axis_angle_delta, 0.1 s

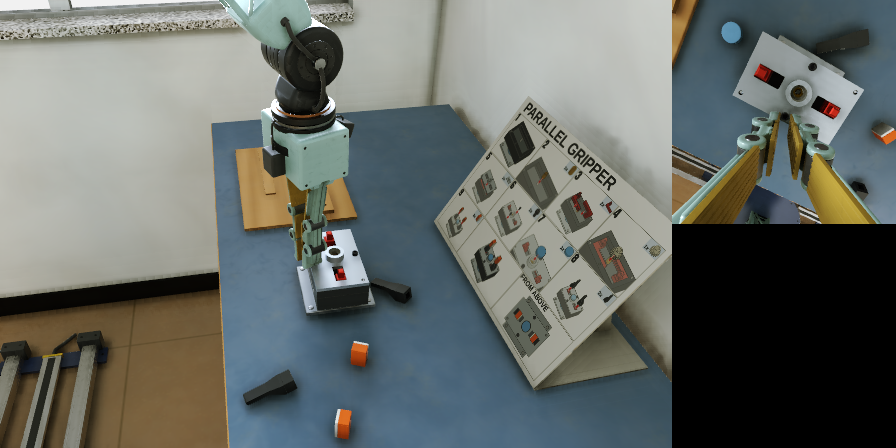R 735 219 97, 1 0 -100, 35 -94 0, 13. Camera 628 -513 710, 16 78 -60, 98 -20 1

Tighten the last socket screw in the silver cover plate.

position: 0.2 -0.3 0.0; rotation: 0.00 0.00 1.00 19.5
